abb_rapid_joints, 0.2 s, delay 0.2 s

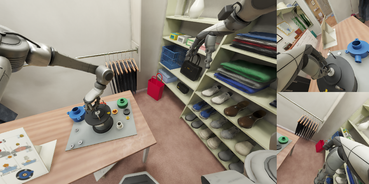R joints 64 84 -17 113 -94 100 -138, 499 -324 527, 0 0 -100, 100 0 0, 104, tips 9 -10 133, 25 112 135, 7 113 135, -11 113 131. L joints 104 41 -123 84 -63 92 -3, 544 216 223, -4 5 -100, 64 -77 -6, 13, tips 16 -35 134, 26 -64 135, 7 -65 135, -11 -44 71. Torso joints 765. Base. Camera 138 -13 699, 73 -10 -68, -13 -99 0
T_ROB_R: MoveAbsJ [63.8,84.3,-17.0,112.5,-93.6,99.9,-138.0], vmax, fine, tool0;
T_ROB_R: g_MoveTo 103.7;
T_ROB_R: Set_thumb [8.8,-10.0,133.1];
T_ROB_R: Set_index [24.9,112.2,134.9];
T_ROB_R: Set_middle [6.5,112.7,135.3];
T_ROB_R: Set_ring [-11.4,113.1,131.3];
T_ROB_L: MoveAbsJ [104.2,40.8,-123.0,84.4,-62.6,92.3,-3.2], vmax, fine, tool0;
T_ROB_L: g_MoveTo 12.8;
T_ROB_L: Set_thumb [16.1,-35.4,133.9];
T_ROB_L: Set_index [26.0,-64.1,135.2];
T_ROB_L: Set_middle [6.9,-64.7,135.0];
T_ROB_L: Set_ring [-10.8,-43.5,71.4];
Set_torso [765.0];
Set_base [0.0,0.0,0.0];

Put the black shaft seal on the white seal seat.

T_ROB_L: g_MoveTo 0.0;
T_ROB_L: Set_thumb [17.3,-52.9,128.9];
T_ROB_L: Set_index [24.0,-54.0,132.3];
T_ROB_L: Set_middle [6.0,-55.7,132.0];
T_ROB_L: Set_ring [-10.8,-43.5,69.4];
Set_base [0.1,-0.1,0.0];
